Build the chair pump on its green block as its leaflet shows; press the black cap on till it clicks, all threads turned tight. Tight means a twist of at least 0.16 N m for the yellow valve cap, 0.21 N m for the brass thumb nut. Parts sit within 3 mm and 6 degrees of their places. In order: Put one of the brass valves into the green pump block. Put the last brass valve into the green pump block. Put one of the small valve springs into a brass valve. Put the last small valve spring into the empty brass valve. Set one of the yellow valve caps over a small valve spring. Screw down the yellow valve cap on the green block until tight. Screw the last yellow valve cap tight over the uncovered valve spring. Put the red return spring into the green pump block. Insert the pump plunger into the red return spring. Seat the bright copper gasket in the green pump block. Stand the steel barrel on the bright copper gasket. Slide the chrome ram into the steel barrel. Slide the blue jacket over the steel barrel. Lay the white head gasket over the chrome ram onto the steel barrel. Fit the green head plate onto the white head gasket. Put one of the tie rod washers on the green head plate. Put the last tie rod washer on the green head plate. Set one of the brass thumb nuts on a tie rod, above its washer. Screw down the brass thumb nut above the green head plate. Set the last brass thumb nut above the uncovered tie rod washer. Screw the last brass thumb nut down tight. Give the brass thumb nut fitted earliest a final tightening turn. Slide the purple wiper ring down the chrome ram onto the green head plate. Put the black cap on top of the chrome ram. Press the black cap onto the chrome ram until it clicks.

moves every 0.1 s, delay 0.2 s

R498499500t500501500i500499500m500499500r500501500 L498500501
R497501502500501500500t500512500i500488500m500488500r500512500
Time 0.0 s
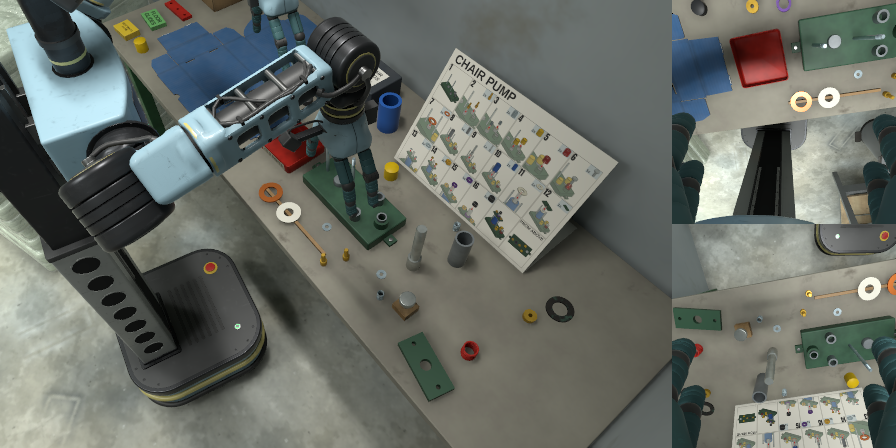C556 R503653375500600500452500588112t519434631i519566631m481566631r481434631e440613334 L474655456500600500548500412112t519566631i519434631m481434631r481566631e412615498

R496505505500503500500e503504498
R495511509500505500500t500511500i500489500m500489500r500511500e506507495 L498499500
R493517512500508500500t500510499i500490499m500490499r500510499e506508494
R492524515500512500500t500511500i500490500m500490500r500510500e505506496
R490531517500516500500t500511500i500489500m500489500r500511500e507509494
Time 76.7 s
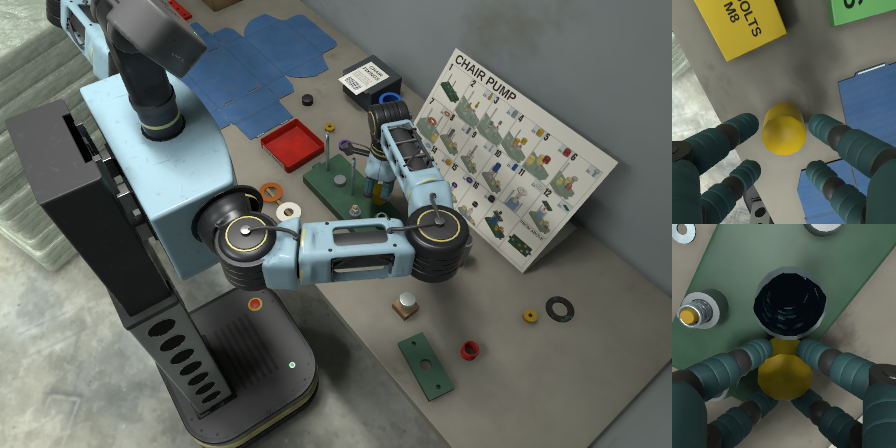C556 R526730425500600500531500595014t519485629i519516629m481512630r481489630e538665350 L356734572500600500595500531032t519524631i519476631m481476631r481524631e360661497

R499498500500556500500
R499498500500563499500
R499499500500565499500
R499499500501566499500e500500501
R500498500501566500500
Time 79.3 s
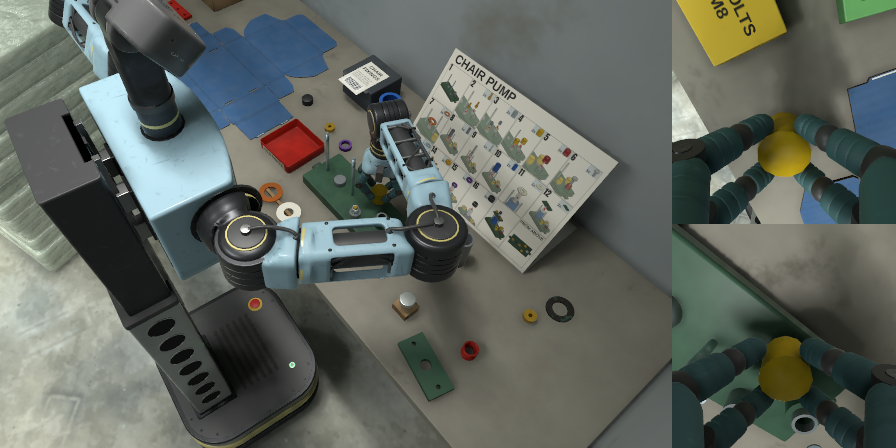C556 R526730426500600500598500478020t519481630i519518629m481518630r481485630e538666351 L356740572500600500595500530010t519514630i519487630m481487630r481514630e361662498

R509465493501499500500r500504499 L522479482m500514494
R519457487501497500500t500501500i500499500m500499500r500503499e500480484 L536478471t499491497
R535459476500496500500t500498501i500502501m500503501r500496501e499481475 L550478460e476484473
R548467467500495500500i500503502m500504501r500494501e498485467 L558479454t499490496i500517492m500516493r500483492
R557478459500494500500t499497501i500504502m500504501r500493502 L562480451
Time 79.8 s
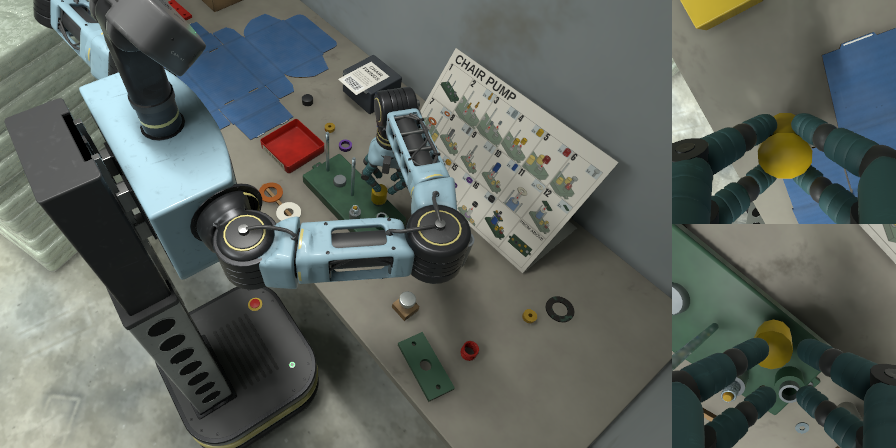C556 R530719424500600501598500480017t519483629i519516629m481516630r481487629e538662348 L364734566500600501595500530008t520512629i519488630m481488630r481513630e356659493

R559487455500493500500 L562481451499500499500
R557494450499493500500 L562482450
R554499446499492499500t500499501 L561482449
R548502441499492499500r500499500 L561483449
R543505436500492499500i500501500e487503458 L560482448e502499502
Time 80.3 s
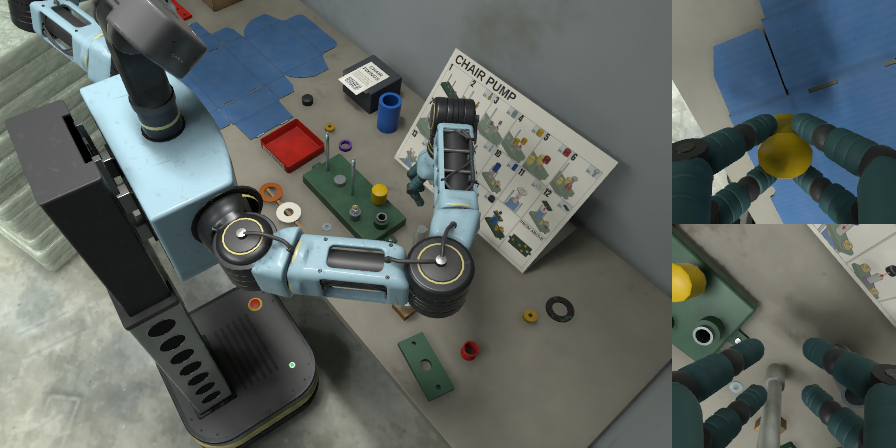C556 R555711404499600500599501490025t518479631i519520631m481520631r481480631e536660330 L392726544499600501595500530008t520512629i519488630m481488629r481513629e349652483

R534507431500492499500 L560482448e504503507
R526509428500492500500 L560482447e507505512
R516510426499492500500 L559483447e511508518
R509512425499493500500 L558483447
R503516425499493499500 L558483446
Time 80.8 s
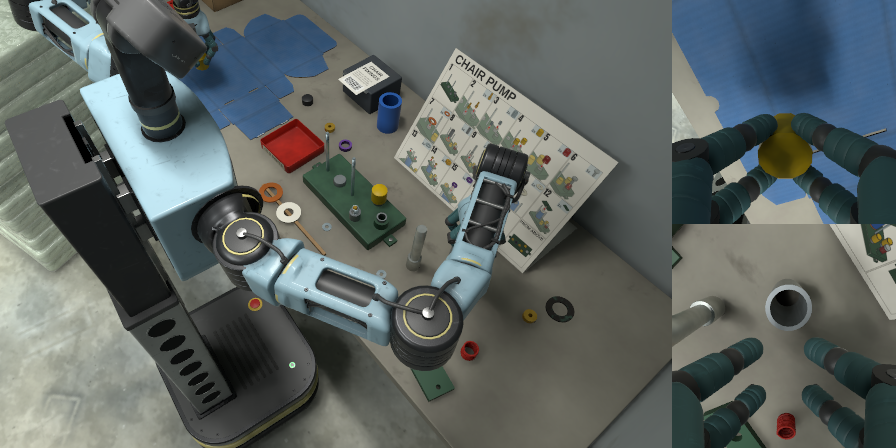C556 R568714379500600501600500500026t519479631i519521631m481520631r481479631e530661315 L414719526499600501595500530008t520512629i519488630m481488629r481513629e350652484

R498520426500493500500 L557483445
R495526431500493500500 L557483444
R494531438499494500500 L556483444
R494535452499495500500 L555483444
R495535466 L554482443
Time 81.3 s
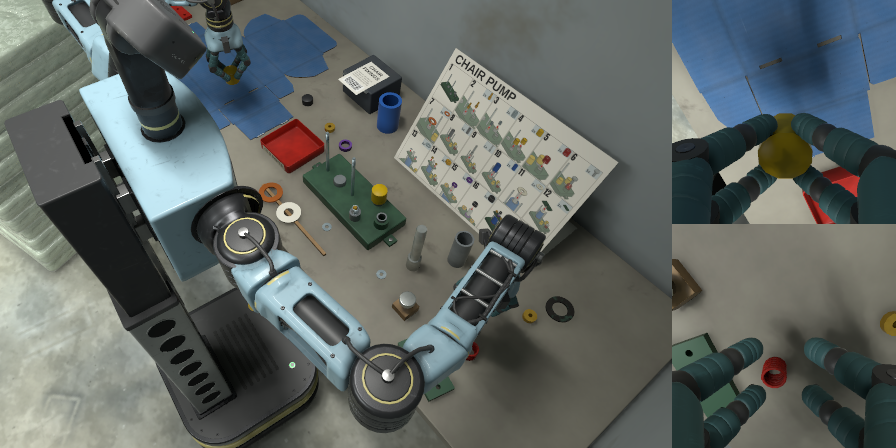C556 R569722349500600501599500510026t519479631i519521631m481520631r481479631e516664296 L438712503499600501595500530008t520512629i519488630m481488629r481513629e360657496

R497530481500498500500 L553482443e584528534
R498523490 L552482442e591522525
R498514496 L551483441e594513515
L550483440t498490496i501517492m501515493r501483492e593495505
L549483439i501517492m501515493r501483492e589479496
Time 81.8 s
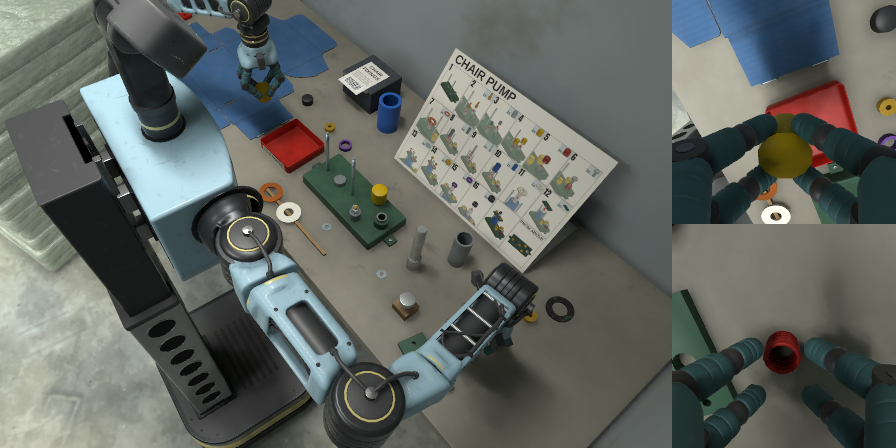C556 R568734338500600501599500514026t519479631i519521631m481520631r481479631e509665290 L460705480500600501595500530008t520512629i519488630m481489629r481513629e390668512

L549482439i501517492m501515493r501483492e584470486
L548482439i501517492m501516493r501483492e577466479
L547483439i501517492m501516493r501483492e573468470
L547483439i501517492m501516493r501483492e568472463
L546483439499501499500i501517492m501516493r501483492
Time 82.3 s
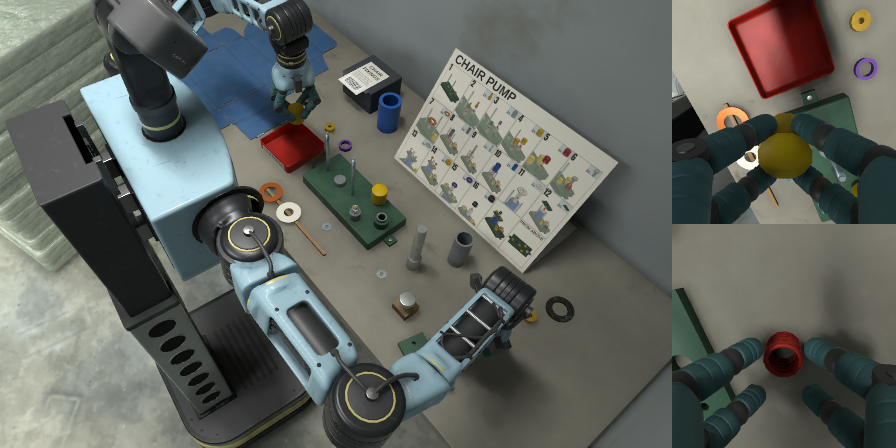C556 R567736338500600501599500514026t519479631i519521631m481520631r481479631e509665290 L481698455499600501595500530008t519512629i519488630m481488630r481513629e427662510

L547484438i502517492m502516493r502483492
L546485438i502517492m502516493r502483492
L545492439i502517492m502516493r502483492
L542500443i502517492m502516493r502483492
L533515455i502517492m502516493r502483492
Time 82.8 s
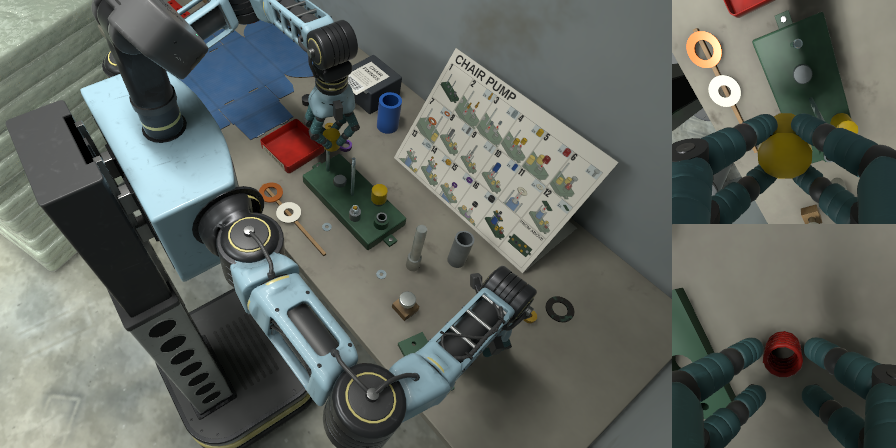C556 R568736338500600501599500514026t519479631i519521631m481520631r481479631e509665290 L502692427499600501596501529008t519512629i519488630m481488630r481513629e458651487

L523529469i502517492m502516493r502483492
L512547484i502517492m502516493r502483492
L505559495i502517492m502516493r502483492
L501561500i502517492m502516493r502483493
L499555501i502517492m502516493r502483493
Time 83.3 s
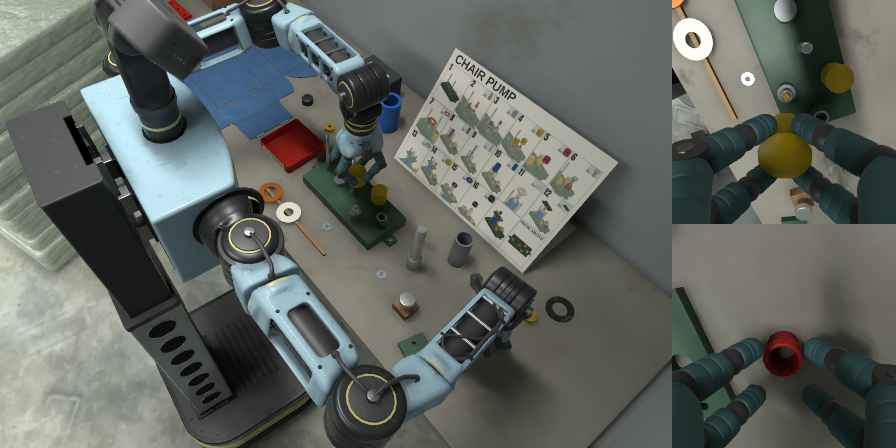C556 R567735338500600501599500514026t519479631i519521631m481520631r481479631e509665290 L512705414499600501596500529008t519512629i519488630m481488630r481513629e466656474

L499541501i502517492m502516493r502483493
L498529501i502517492m502516492r502483492
L498516501i502517492m502516492r502483492
Li502517492m502516493r502483492
Li502517492m502516493r502483492
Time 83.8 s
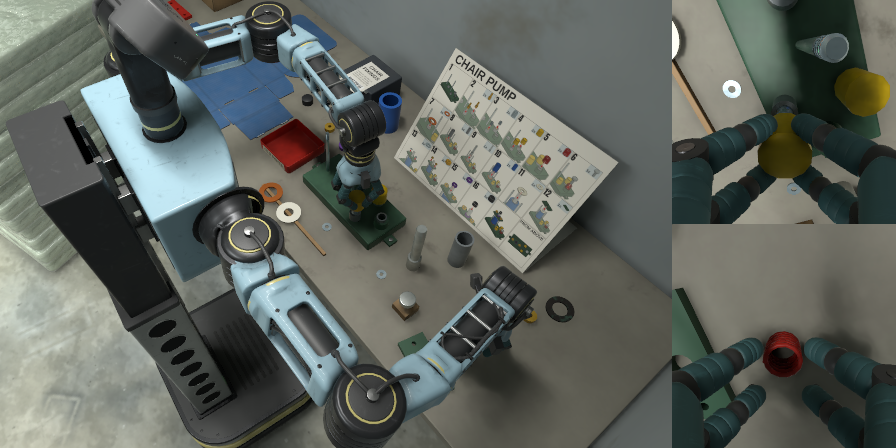C556 R568736338500600501599500514026t519479631i519521631m481520631r481479631e509665290 L512721414500600500596500529008t519512629i519488630m481488630r481513630e467663475

Li502517492m502516493r502483492
Li502517492m502516493r502483492
Li502517492m502516493r502483492
Li502517492m502516493r502483492
Li502517492m502516493r502483492
R499499502 L498499502i502517492m502516493r502483492
Li502517492m502516493r502483492
R498498502 Lt498491497i502517492m502516493r502483492
Li502517492m502516493r502483492
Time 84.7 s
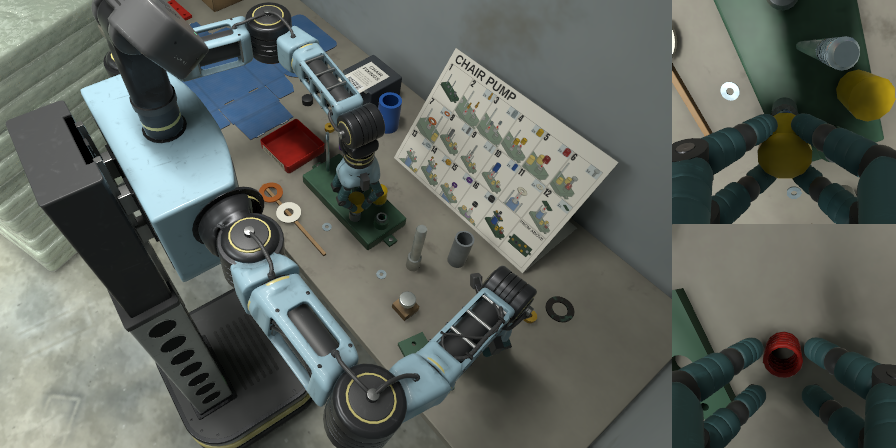C556 R568736338500600501599500514026t519479631i519521631m481520631r481479631e509665290 L512722414500600500596500529008t519512629i519488630m481488630r481513630e466664475

Li502517492m502516493r502483492
R499499500 Li502517492m502516493r502483492
Li502517492m502516493r502483492
L498500501i502517492m502516493r502483492
L497502502i502517492m502516493r502483492
Li502517492m502516493r502483492
Lt498490496i502517492m502516493r502483492
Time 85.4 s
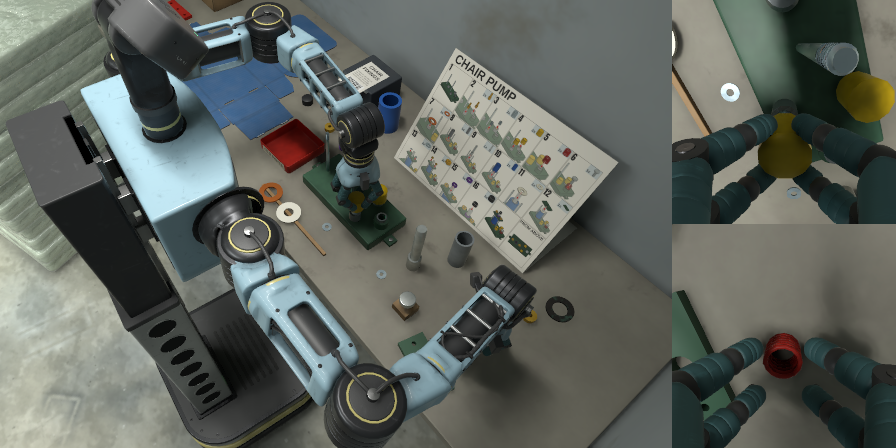C556 R568735338500600501599500514026t519479631i519521631m481520631r481479631e509665290 L512722414500600500596500529008t519512630i519488630m481488630r481513630e466664476

L498501500i502517492m503516493r502483492
L499502500i503517492m503516493r502483492
L499503500i503517492m503516493r503483492
L499503500i503517492m503516493r503483492
L498505500i503517492m503516493r503483492
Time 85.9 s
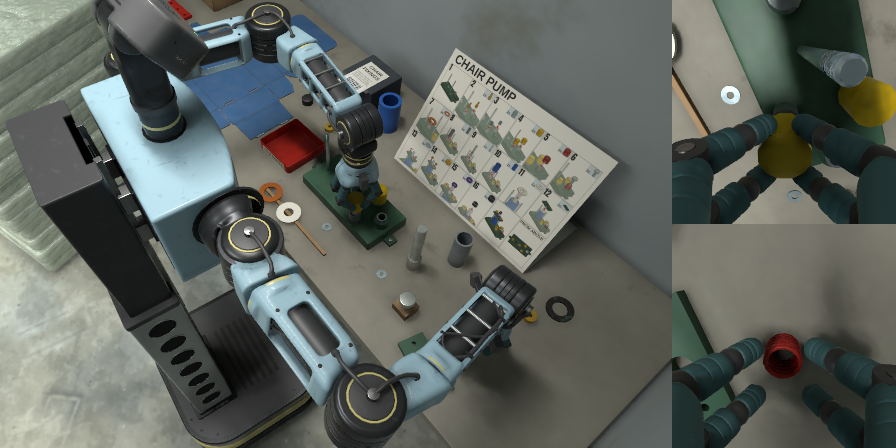C556 R567735338500600501599500514026t519479631i519521631m481520631r481479631e509665290 L512723415500600500596500529008t519512630i519488630m481488630r481513630e466664476

L498508501i503517492m503516493r503483492
L498511501i503517492m503516493r503482492
L499513501i503517492m503516493r503482492
L499511500i503517492m503516493r503482492
L499507500i503517492m503516492r503483492
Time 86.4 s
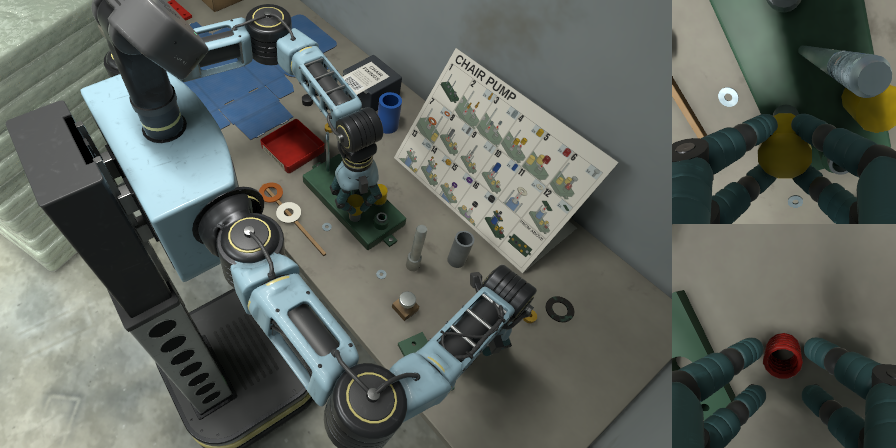C556 R567735338500600501599500514026t519479631i519521631m481520631r481479631e509665290 L512726415500600500596500529008t519512630i519488630m481488630r481513630e466665476

Li503517492m503516492r503483492
Li503517492m503516493r503482492
Li503517493m503516493r503482492
Li503516493m503516493r503482492
L498500500500501500500i503516493m503516493r503482492
L498500500500511500500i503516492m503516493r503482491
L498500500500522500500i503516492m503516493r503482491
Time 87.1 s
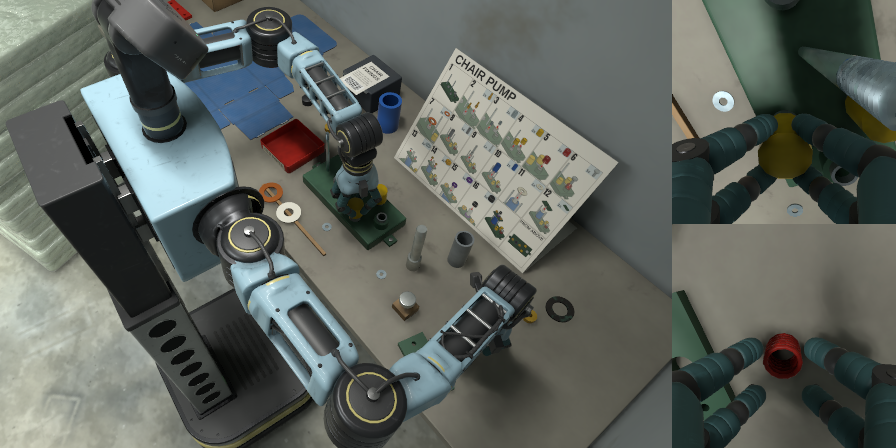C556 R567735338500600501599500514026t519479631i519521631m481520631r481479631e509665290 L512729415500600500596500529008t519513630i519488630m481488630r481513630e466667476

L498501500500531500500i503516492m503516493r503482491
L498501500500535500500i503516492m503516493r503482491
L498500500500537500500i503516492m503515493r503482491
L498501500500536500500t499492497i502513494m502513495r502486494
L498501500500527500500t500497499i501505498m501505498r501494498
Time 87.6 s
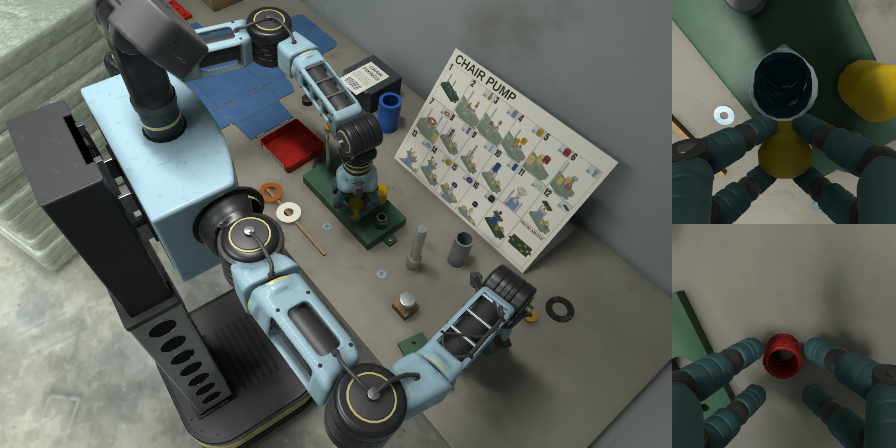C556 R567735338500600501599500514026t519479631i519521631m481520631r481479631e509665290 L512729415500600500600500501008t519513630i519488630m481488630r481513630e466667476

Lt500501500i500499500m500499500r500501500
Lt500503500i500497500m500497500r500503500
Lt499505500i500496500m500495500r500504500
Lt499508501i500492501m500491501r500508501
Lt499510501i500490501m500489501r500509501
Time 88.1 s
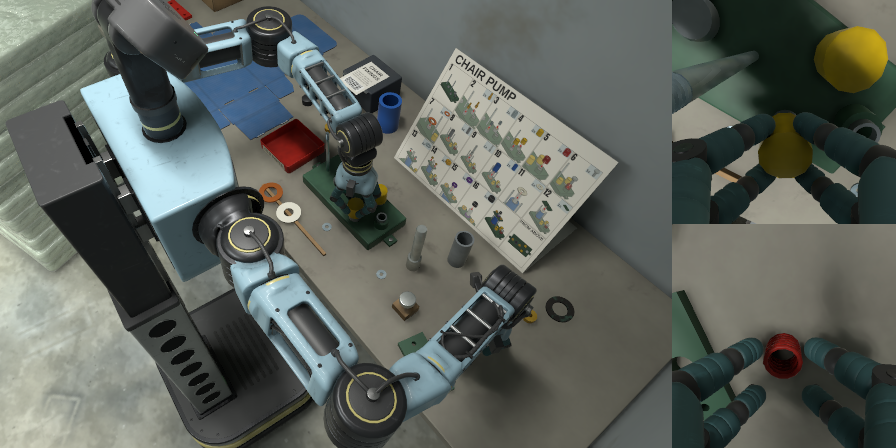C556 R567735338500600501599500514026t519479631i519521631m481520631r481479631e509665290 L512729415500600500594500467011t520514630i519486630m481487630r481515630e466666476

Lt499509501i500490501m500490501r500509501
L498499501t499503500i500496500m500496500r500503500
L491500505t500499500
L485501508i500502500m500501500r500498500
L486501497
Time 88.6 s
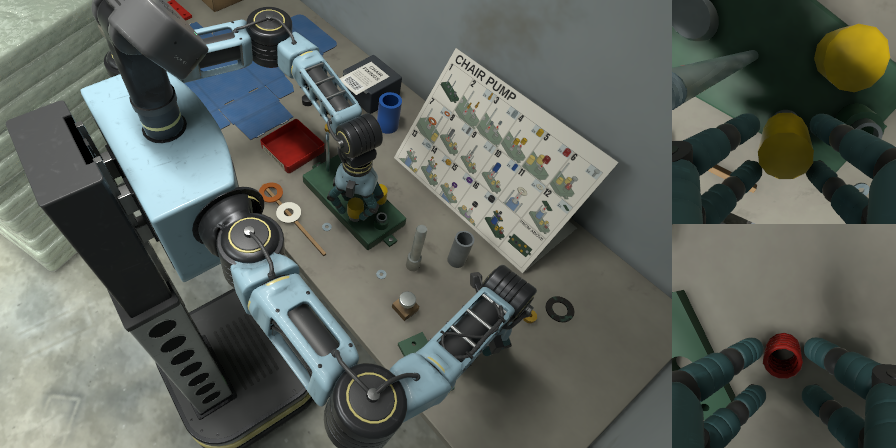C556 R567735338500600501599500514026t519479631i519521631m481520631r481479631e509665290 L512729415500600500594500467032t518525631i519476631m481476631r481524631e466667477

L492501480t500499500i500501500r500498500
L489501468t500492498i500508498m500508498r500487497
L483500462t499485496i500516495m500516495r500481494
L496500469t499479494i500520493m500520493r500479492
L516500483i500515494m500515494r500486494
